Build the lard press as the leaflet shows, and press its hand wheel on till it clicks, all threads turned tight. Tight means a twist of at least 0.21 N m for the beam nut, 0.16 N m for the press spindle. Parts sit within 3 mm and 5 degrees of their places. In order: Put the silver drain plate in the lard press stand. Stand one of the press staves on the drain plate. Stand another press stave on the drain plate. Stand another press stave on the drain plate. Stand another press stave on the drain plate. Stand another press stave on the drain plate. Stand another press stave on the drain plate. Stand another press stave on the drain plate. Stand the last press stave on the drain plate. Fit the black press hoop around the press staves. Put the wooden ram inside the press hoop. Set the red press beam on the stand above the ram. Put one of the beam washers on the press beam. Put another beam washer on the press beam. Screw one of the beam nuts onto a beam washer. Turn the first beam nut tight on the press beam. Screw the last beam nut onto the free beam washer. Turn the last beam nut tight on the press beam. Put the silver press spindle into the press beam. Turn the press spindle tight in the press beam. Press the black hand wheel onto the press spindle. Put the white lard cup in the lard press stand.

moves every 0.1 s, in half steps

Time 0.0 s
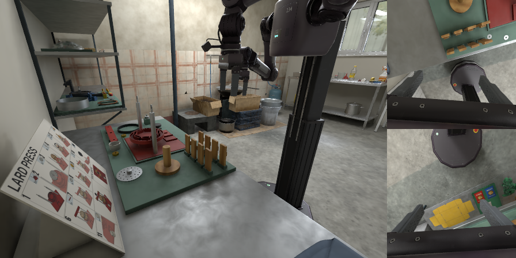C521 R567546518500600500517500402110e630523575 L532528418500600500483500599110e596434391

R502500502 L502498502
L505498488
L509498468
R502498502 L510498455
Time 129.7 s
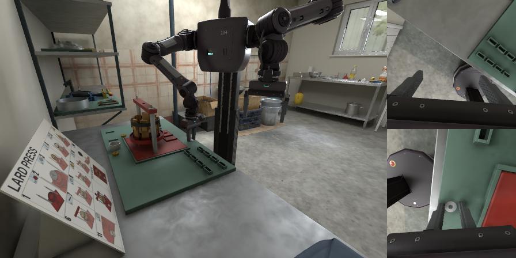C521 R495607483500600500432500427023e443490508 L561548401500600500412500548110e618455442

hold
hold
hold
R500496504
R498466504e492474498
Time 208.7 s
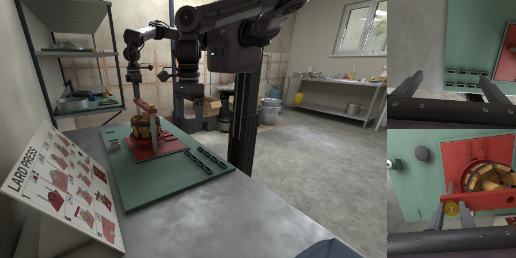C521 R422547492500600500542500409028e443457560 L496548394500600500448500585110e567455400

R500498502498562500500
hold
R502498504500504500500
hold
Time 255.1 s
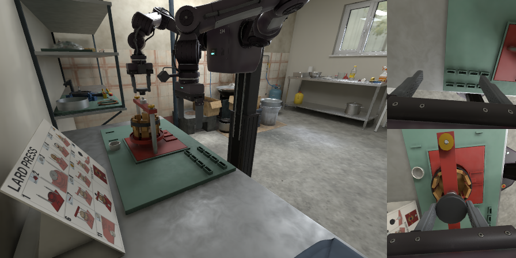C521 R438535466500600500585500552056e453445538 L496548394500600500448500585110e567455400

hold
R502508502
R500518502
R500520504
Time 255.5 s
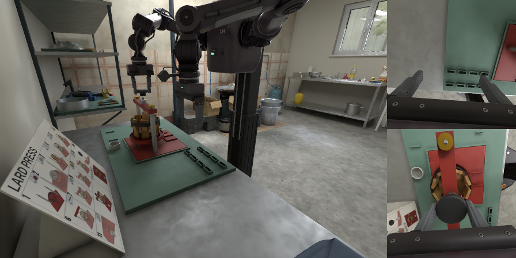C521 R438537466500600500585500552056e453447537 L497548394500600500448500585110e567455400

R500516504
R500510506
hold
hold
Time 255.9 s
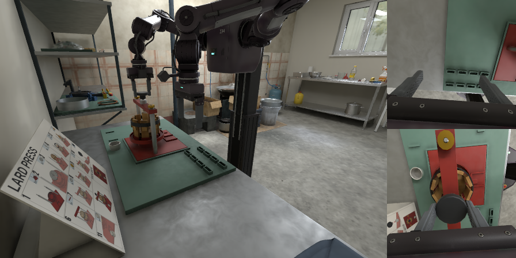C521 R438540466500600500585500552056e453448537 L496548394500600500448500585110e567455400

hold
hold
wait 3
R500506506
R500516506
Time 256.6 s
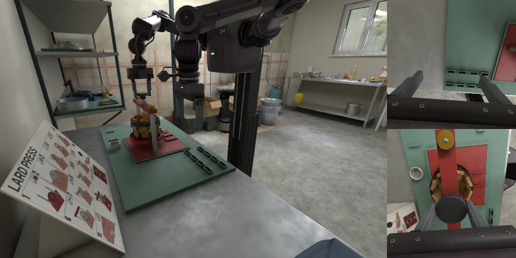C521 R438541466500600500585500553056e452448537 L497548394500600500448500585110e567455400

R502520506
R500524506
R500532506
R500538506
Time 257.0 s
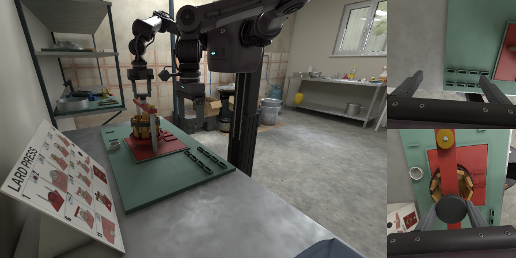C521 R438541466500600499585501552056e452449537 L497548394500600500448500585110e567455400

R500540506
hold
hold
R500528506
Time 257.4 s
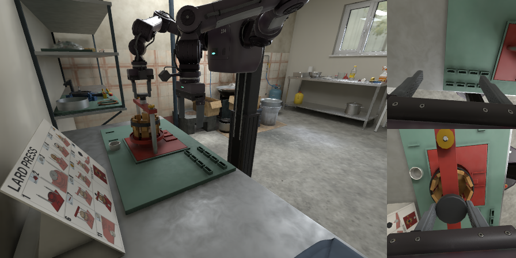C521 R438541466500600499585500552056e453450536 L497548394500600500448500585110e566455400

R500516506e500502500
R500504506e502494500
R500496506
R500494506
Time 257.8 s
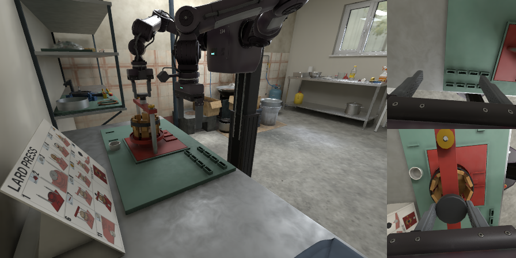C521 R438541466500600500585500552056e453448537 L496548394500600500448500585110e566455400

hold
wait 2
R500494506500500500512
hold
hold
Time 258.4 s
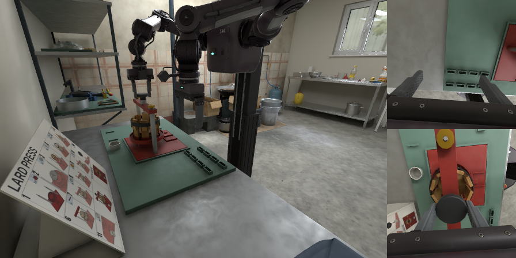C521 R438541466500600500585500552056e453448537 L497548394500600500448500585110e567455400

hold
hold
hold
R502498502
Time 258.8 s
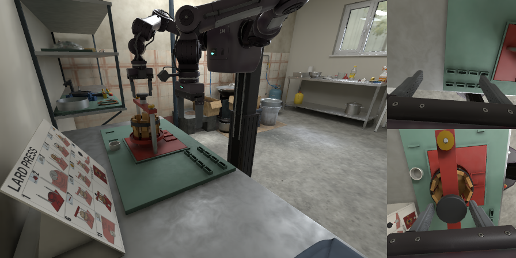C521 R437540467500600500585500552068e453448537 L496548394500600500448500585110e567455400

R502480504
R502462504500500500503
R502460504
R502466504
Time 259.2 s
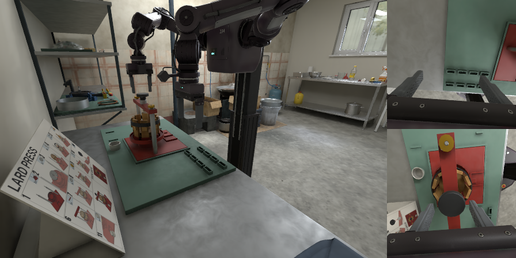C521 R438534466500600500585500552068e453445538 L497548394500600500448500585110e567455400

R502482504
hold
hold
hold
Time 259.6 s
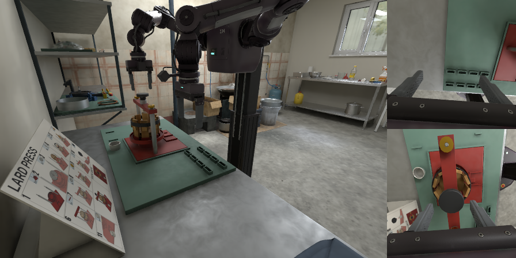C521 R438532466500600500585500552071e454444538 L497548394500600500448500585110e567455400

hold
hold
B500501504
B501502514
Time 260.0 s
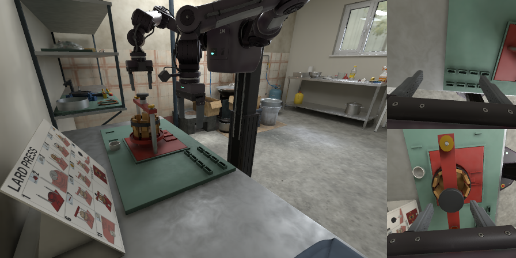C521 R438532465500600500585500553071e454444537 L498548393500600500447500585110e567455400

B501505527
B502507541
B502509553
B503511562
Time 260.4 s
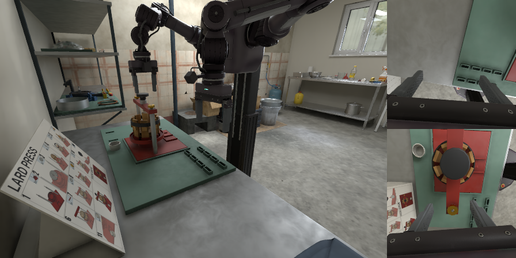C521 R449532446500600500577500564071e455444522 L518548383500600500436500577110e584455399

B503513568
B503513571
B502512570
B502512566
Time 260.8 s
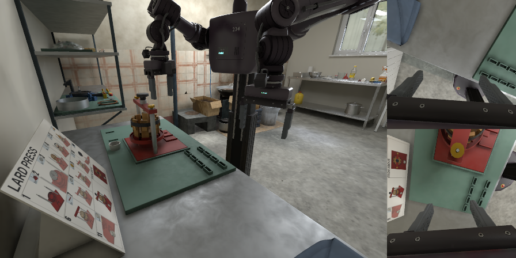C521 R473532418500600500561500580071e461444494 L554548371500600501421500561110e614455402

B502511560
B502509552
B502507541
B502504527
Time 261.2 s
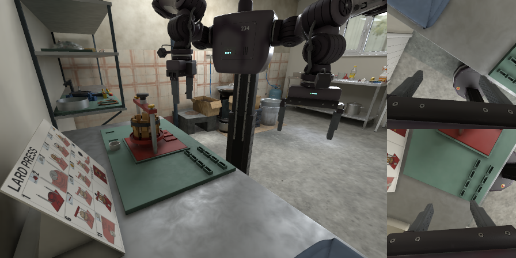C521 R492532402500600500548500588071e470444474 L579548368500600500413499549110e636455408

B501502513
hold
hold
hold
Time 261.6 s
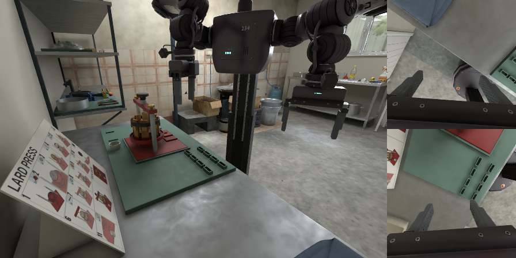C521 R493532401500600500547500588071e471444471 L581548368500600500412500548110e638455409

hold
hold
hold
hold
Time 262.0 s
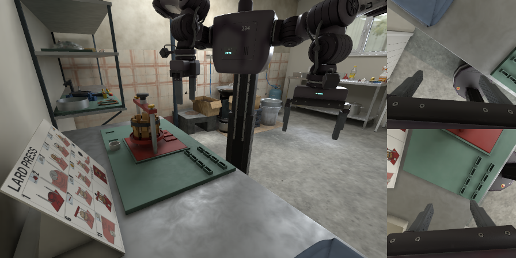C521 R494532401500600500547500588071e472444471 L581548368500600500412500547110e639455409

hold
R473482519500504500500
R444468537500508500500e474470535
R418476554500512500500e456470552
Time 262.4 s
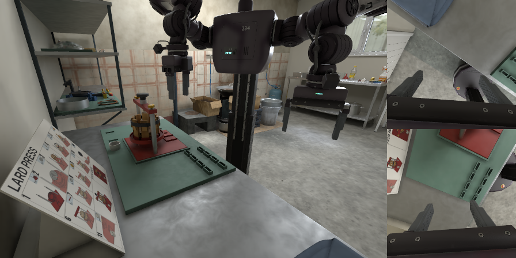C521 R485528406500600500551500586071e468440476 L581548368500600500412500547110e638455409

R399496565500516500500e443490559
R391512567500518500500e441506561
R393520565500516500500e447514558
R395528565500516500500e449522556
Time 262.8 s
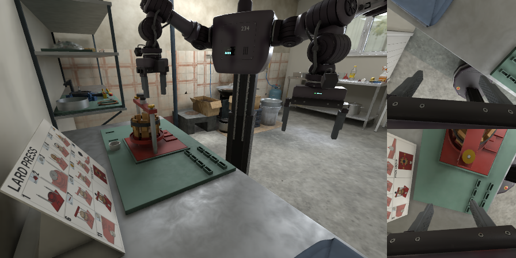C521 R461531420500600500561500579071e454440490 L581548368500600500412500548110e638455409

R397534565500516500500e454528552
R399540565500516500500
R401544565500516500500
R403548563500516500500
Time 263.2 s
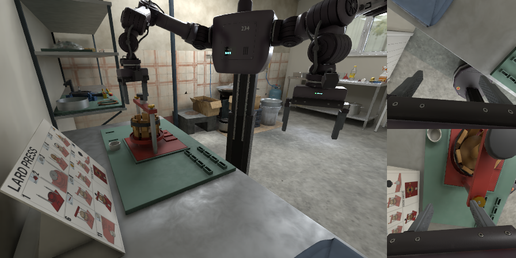C521 R438541433501600500571500571071e444446504 L581548368500600500412500547110e639455409

R405554558500516502500
R406560556500514502500e477552527
R410566554500514500500e481556519
R414574554500514500500e485562515
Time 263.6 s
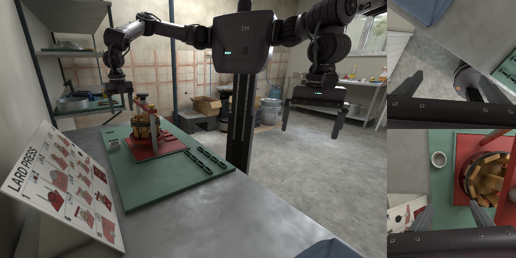C521 R417555445501600500578499562071e439456511 L581548368500600500412500547110e639455409

R422580550500512502500e488564509
R428590547500512502500e496560492
R438596539500510502500
R451606532500508500500
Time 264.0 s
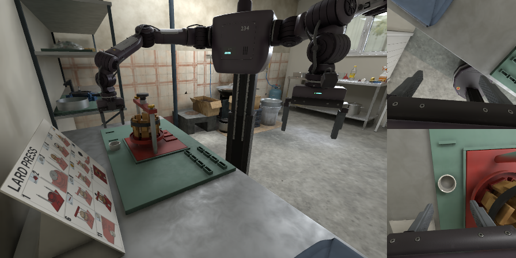C521 R401577455501600501583499555071e437470511 L581548369500600500412500547110e639455409

R465608522498506500500
R481594513498504502500
R494572506
R502536500
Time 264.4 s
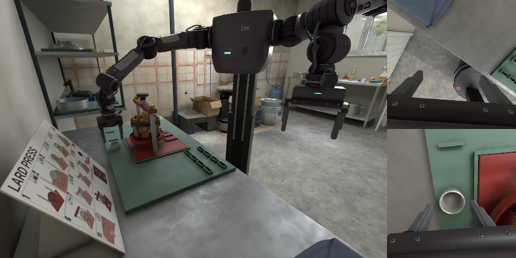C521 R397596457501600500585499553071e440483505 L580548368500600500412500547110e639455409

R504510500
hold
hold
R502496502
hold
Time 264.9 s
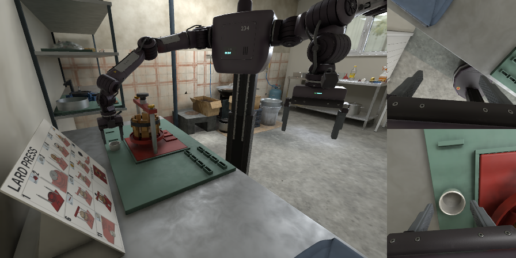C521 R397596457500600500585500553071e441485504 L581548369500600500412500547110e639455409

R504496502
R506496500
hold
hold
hold
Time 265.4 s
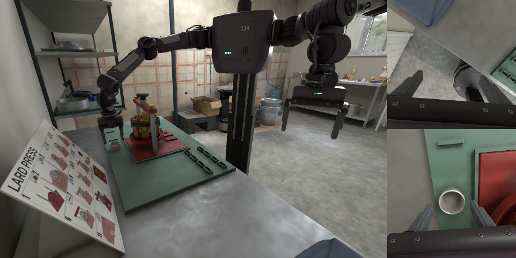C521 R397596457500600500585500553071e441484504 L581548369500600500412500547110e639455409

R502502504
R502506506
R502508506
R502512504
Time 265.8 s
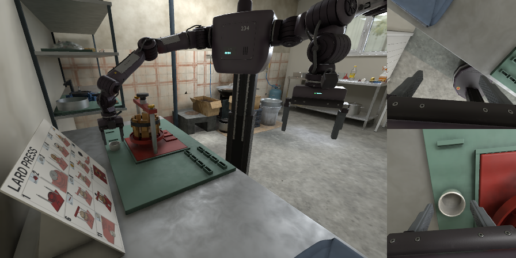C521 R397598457500600500585500553071e441485504 L581548369500600500412500547110e639455409

R504524504
R504532504500500500497
R504522502500502500497
hold
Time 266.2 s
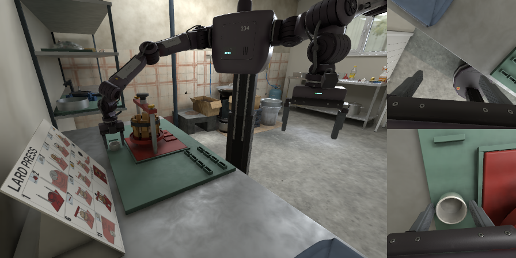C521 R397604457500600500585500552068e444490501 L581548368500600500412500547110e639455409

R502498502500500500497
R502496504
R504496504500500500497
hold
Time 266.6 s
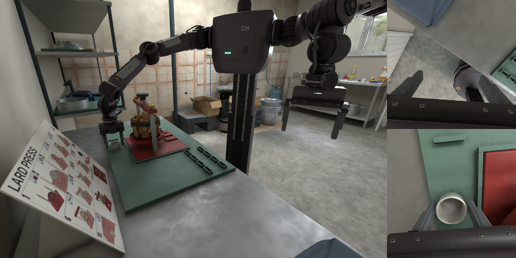C521 R397603457500600500585500552062e444490501 L581548369500600500412500547110e639455409

R502498502500500500497
hold
R504498504500500502497
hold
